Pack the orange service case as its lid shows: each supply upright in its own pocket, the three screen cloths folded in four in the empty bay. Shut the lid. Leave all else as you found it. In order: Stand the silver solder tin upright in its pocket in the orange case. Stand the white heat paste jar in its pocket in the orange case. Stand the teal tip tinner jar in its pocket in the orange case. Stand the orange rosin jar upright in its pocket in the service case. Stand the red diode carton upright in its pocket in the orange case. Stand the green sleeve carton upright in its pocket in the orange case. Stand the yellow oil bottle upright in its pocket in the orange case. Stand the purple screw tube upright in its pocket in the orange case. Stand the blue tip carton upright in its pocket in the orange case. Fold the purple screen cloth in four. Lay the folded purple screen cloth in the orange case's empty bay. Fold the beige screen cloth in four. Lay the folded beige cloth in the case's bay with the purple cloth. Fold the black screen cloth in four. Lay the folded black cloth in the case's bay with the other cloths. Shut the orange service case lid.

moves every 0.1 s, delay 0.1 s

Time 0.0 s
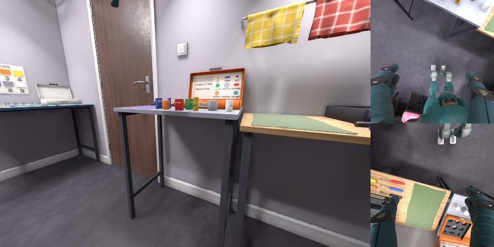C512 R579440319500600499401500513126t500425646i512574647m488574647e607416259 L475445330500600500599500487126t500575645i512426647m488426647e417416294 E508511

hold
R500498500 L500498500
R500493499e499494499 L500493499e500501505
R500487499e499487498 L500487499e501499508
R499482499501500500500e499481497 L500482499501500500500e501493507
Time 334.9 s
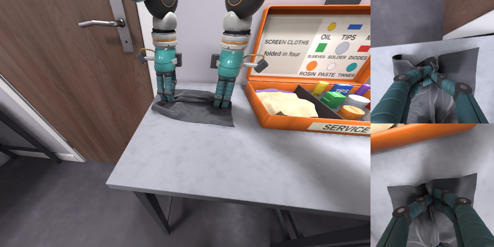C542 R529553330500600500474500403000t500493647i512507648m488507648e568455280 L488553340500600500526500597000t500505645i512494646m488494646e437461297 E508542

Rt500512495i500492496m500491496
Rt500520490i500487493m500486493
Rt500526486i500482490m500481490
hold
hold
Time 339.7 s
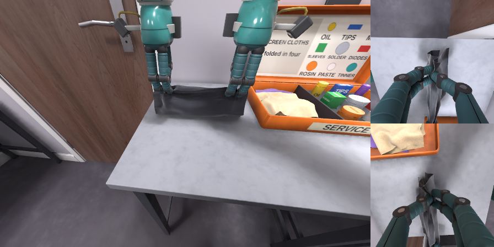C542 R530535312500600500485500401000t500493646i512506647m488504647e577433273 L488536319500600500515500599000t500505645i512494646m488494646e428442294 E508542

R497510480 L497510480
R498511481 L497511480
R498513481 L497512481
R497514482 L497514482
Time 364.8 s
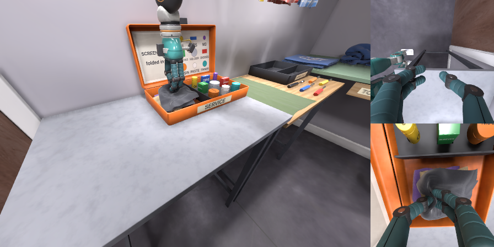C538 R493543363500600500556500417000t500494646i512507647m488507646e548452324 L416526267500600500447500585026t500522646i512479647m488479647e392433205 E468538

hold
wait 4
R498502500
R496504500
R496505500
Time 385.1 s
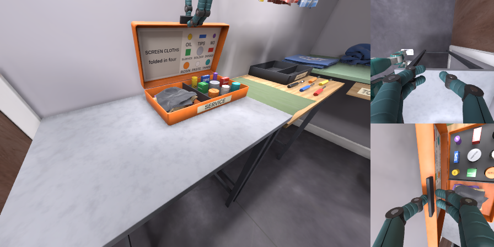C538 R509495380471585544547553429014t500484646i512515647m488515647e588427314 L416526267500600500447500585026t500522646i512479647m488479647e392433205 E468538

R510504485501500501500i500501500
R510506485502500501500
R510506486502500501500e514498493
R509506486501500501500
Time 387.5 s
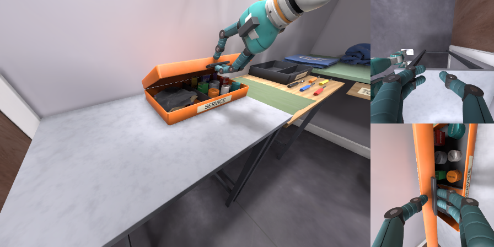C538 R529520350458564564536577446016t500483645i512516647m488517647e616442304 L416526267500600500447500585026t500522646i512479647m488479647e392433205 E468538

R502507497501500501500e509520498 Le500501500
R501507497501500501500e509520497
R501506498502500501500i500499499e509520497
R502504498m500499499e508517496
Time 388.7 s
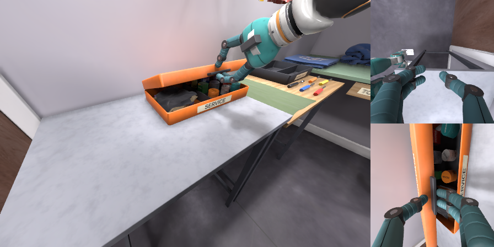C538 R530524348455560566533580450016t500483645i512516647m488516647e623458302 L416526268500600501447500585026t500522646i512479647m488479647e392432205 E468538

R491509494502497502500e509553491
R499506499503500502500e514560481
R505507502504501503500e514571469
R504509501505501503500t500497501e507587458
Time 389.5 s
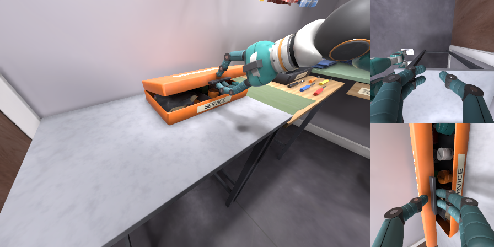C538 R531531346451549572527587459015t500484645i512515647m488516647e623521269 L416526267500600500447500585026t500522646i512479647m488479647e392432206 E468538

R502512499506501503500e462549447
R500513498506500503500t500497501e470532459
R500512499505500503500e480519469
R500509500505500503500e487511477
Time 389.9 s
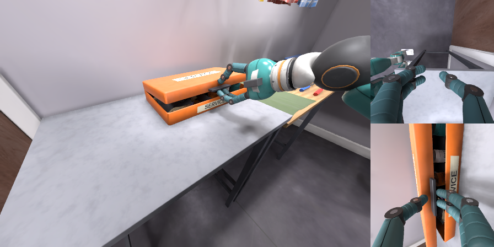C538 R532537345449541576523591466016t500483646i512516647m488516647e611536250 L416526267500600500447500585026t500522646i512479647m488479647e392433206 E468538

R499508500504500503500e490507482
R499508500503500502500t500497501e492506485
R499506500504500502500
R499507500503500502500
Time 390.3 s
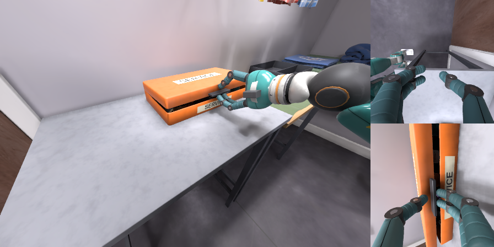C538 R533540345448535578520594471016t500483646i512516647m488516647e607539242 L416526267500600500447500585026t500522646i512479647m488479647e392432206 E468538

R499506500503500502500
R498506500503500502500t500498500e495503492
R498506500502499502500e493504492
R498505500502499502500e493503493
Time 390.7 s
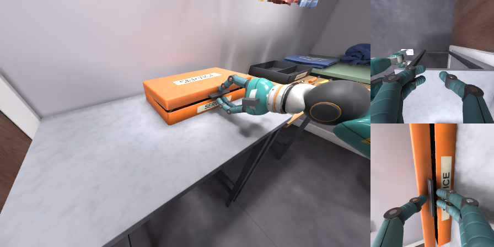C538 R533543344447530579517595475018t500481646i512516647m488516647e605539238 L416526267500600500447500585026t500522646i512479647m488479647e392433206 E468538

R499504501502500502500t500501500e494502494
R499505500502500501500e494502494
R499506500501500501500e495502495
R499505500501500501500e494502495
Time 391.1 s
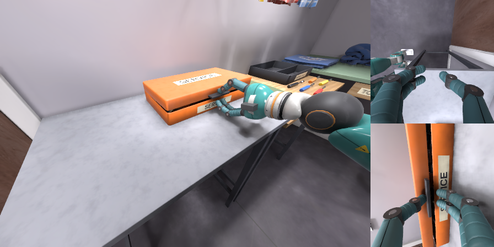C538 R532544344447526580515596478019t500480646i512516647m488516647e603540236 L416526267500600500447500585026t500522646i512479647m488479647e392432206 E468538

R500504501t500502500e494502496
Rt500503499e496502498
R499503501t500504499
R499503501t500505499
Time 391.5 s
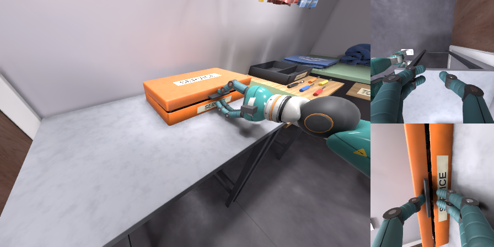C538 R533545344447525581514597479020t500479646i512516647m488516647e601541234 L416527267500600500447500585026t500522646i512479647m488479647e392433206 E468538

hold
Rt500506498
R500501500t500506498
R500500499t500507498e497501498
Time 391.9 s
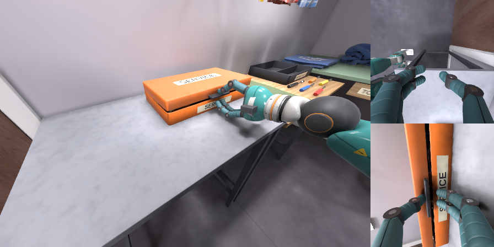C538 R533544345447525581514597479019t500480646i512516647m488516647e601541234 L416526267500600500447500585026t500522646i512479647m488479647e392432206 E468538

R502499496t500507498e496501494
R504497493498500499500t500507498e497500492
R506497490497500498500t500507498e499499491
R506497490497500498500e499499490
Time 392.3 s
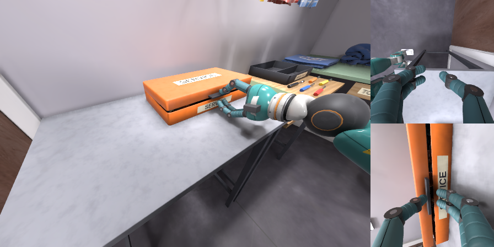C538 R534543342447527580515596477015t500484645i512516647m488516647e600541231 L416526267500600500447500585026t500522646i512479647m488479647e392432205 E468538

R505499491497500498500e498500491
R504498494t500499500e496500493
R502499497t500496501e497500496
Rt500495501e499500499
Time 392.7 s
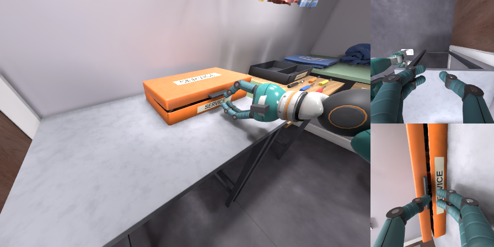C538 R536542339447530579517595475013t500486644i512516647m488516647e599541228 L416526267500600500447500585026t500522646i512479647m488479647e392432205 E468538

hold
hold
R500496500496500498500t500502500i500497500m500497500
R500492500493500496500t500504500i500495500m500495500
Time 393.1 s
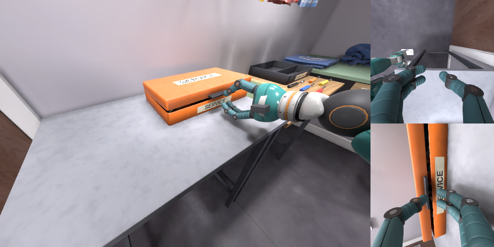C538 R536542339448533579518594472015t500483645i512516647m488515647e599542229 L416526267500600500447500585026t500522646i512479647m488479647e392432206 E468538

R499487500490500493500i500495500
R500485500486500491500t500504500i500495500m500495500
R499484502485500490500t500504500i500495500m500495500
R498485504485500490500t500504500i500495500m500495500
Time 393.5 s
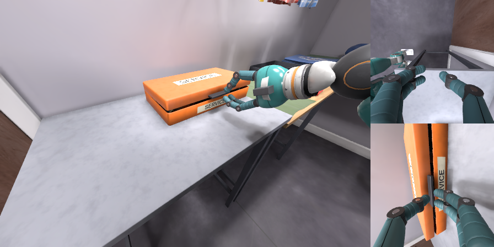C538 R536537339453552571529585456004t500489645i512510647m488509647e597543243 L416526267500600500447500585026t500522646i512479647m488479647e392432206 E468538

R496487505485500490500t500504501i500495500m500495500
R496489506485500490500t500504501i500496500m500496500
R495490508484500490500t500502500i500499500m500499500e495484564
R494489509484500490500t500507497i500494498m500494498e499477565
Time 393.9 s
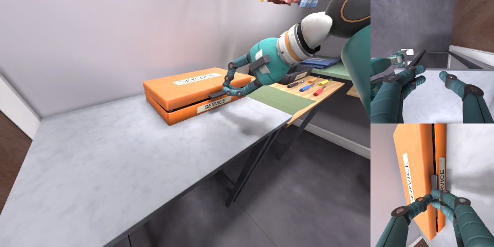C538 R534532341462573557540568439000t500493646i512505647m488505647e594540269 L416526267500600500447500585026t500522646i512479647m488479647e392432206 E468538

R494490509485500490500t500516492i500486494m500487494e499472560
R494490509485500490500t500524485i500480489m500480489e496469555
R494491509485500490500t500515492i500487494m500487494e493468549
R494492510485499490500t500507496i500494497m500494497e492467543
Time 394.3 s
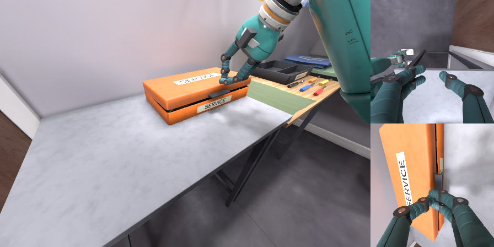C538 R532528345475589539549546426000t500498644i512501645m488501645e592527292 L416526267500600500447500585026t500522646i512479647m488479647e392432205 E468538

R493495510485499490500t500502499i500498499m500498499e497463540
R493498510485500491500t500498500i500501500m500501500e501459536
R494501510485500491500i500501500m500501500e498460532
R494501511485500491500e493463527
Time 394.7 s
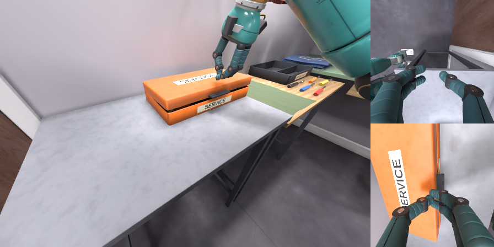C538 R529527349488598518554521419000t500495644i512503646m488503646e591510308 L416526267500600500447500585026t500522646i512479647m488479647e392432206 E468538

R494503510486500491500e489467524
R495504508488500492500t500501500e488471519
R497507505492500495500e494482511
R498506503e500491504
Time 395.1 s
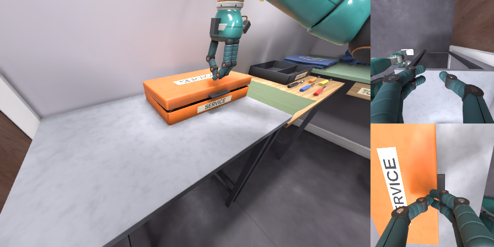C538 R528529352500600500555500417000t500495644i512503646m488503646e587498316 L416526267500600500447500585026t500522646i512479647m488479647e392432205 E468538

R499507501i500499500m500499500e503496501
R500504501e504496500
R500502500e503498500
hold
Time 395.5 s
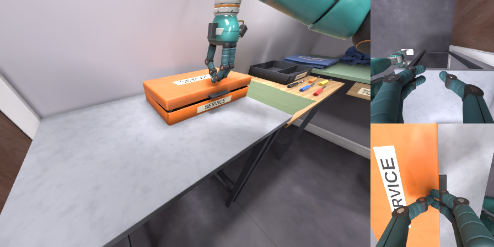C538 R527531352500600500555500417000t500495644i512503646m488503646e588497317 L416526267500600500447500585026t500522646i512479647m488479647e392432205 E468538

hold
hold
R500500500
hold
R500501500
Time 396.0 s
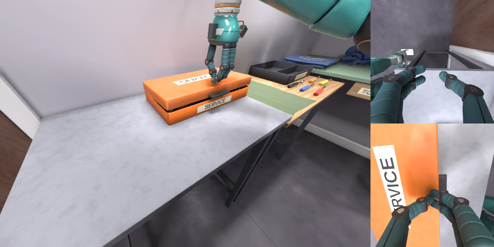C538 R527531352500600500555500417000t500495644i512503646m488503646e588497317 L416526267500600500447500585026t500522646i512479647m488479647e392432206 E468538

R500501500e502496501
R500502500e504493502
R500502501e504493502
R500503500e503495501
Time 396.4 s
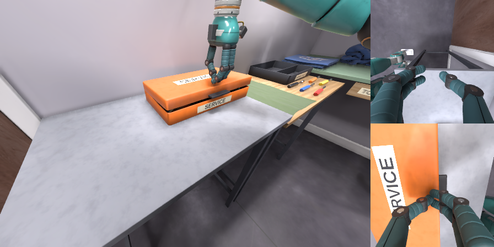C538 R527532352500600500555500417000t500495644i512503646m488503646e589495317 L416526267500600500447500585026t500522646i512479647m488479647e392432206 E468538

R500502500e503494501
R499503500e503494501
R500504500e503495501
R500504500e503495501
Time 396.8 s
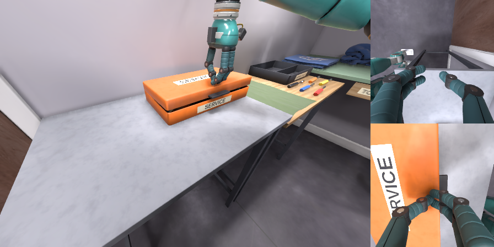C538 R527533352500600500555500417000t500495644i512503646m488503646e591492318 L416526267500600500447500585026t500522646i512479647m488479647e392432206 E468538

R500504500e503495501
R500505500e502495501
R500506501e502496500
R500507501e502497500
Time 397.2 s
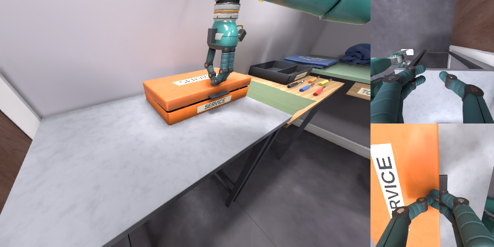C538 R527533352500600500555500417000t500495644i512503646m488503646e592489318 L416526267500600500447500585026t500522646i512479647m488479647e392432206 E468538

R500508501t500506497i500496498m500496498
R500508500t500516492i500488494m500488494
R500508500t500524485i500481490m500481490
Rt500523485i500481490m500481490
